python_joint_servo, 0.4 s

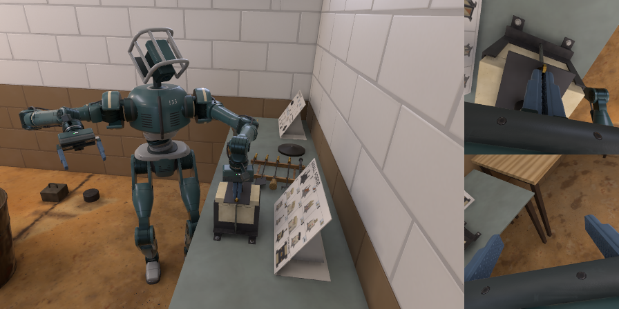R joints 78 83 -62 129 -108 52 32, 486 -273 349, 79 30 -54, 36 -93 0, 110. L joints 83 29 -72 59 -102 101 14, 596 244 201, -2 -1 -100, -23 -97 2, 3. Torso joints 355. Base. Camera 1485 -29 826, -86 24 -44, 26 97 2
right.servo_j([1.361, 1.441, -1.078, 2.245, -1.893, 0.914, 0.564])
right.gripper.move(0.110)
left.servo_j([1.454, 0.514, -1.251, 1.024, -1.776, 1.757, 0.243])
left.gripper.move(0.003)
torso.move(0.355)
base.move(0.000, 0.000, 0.000)

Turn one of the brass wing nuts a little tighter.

right.servo_j([1.362, 1.439, -1.079, 2.244, -1.894, 0.916, 0.565])
left.servo_j([1.463, 0.514, -1.273, 1.017, -1.763, 1.745, -0.172])
left.gripper.move(0.000)
